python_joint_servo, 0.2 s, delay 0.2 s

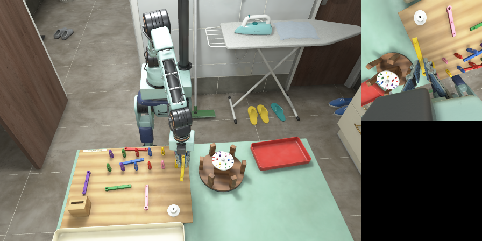R joints -5 33 8 99 -5 48 22, 528 98 166, 1 1 -100, -12 -99 -1, 14. Torso joints 452. Base. Camera 1163 82 1131, -67 1 -74, 4 100 -2
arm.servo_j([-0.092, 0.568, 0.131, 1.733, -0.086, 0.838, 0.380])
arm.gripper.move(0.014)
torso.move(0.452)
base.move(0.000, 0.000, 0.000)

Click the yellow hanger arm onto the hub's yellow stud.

arm.servo_j([-0.279, 0.569, 0.081, 1.617, -0.053, 0.952, 0.805])
arm.gripper.move(0.000)
torso.move(0.451)
